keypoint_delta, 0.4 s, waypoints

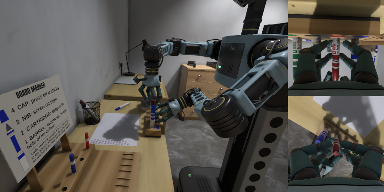R 41 266 661, 0 100 0, -55 0 84, 16, tips 19 -16 109, 19 16 109, -19 23 131, -19 -22 131. L 71 345 672, -87 50 0, 0 1 -100, 30, tips 19 23 131, 19 -23 131, -19 -15 130, -19 15 130. Base. Camera 415, 2 34 94, 100 -4 0

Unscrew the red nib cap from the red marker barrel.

R497501508486500490515500510t500500500i500500500m500500500r500500500 L500500500500500505500500496i500500500m500515494r500486494 B500500500
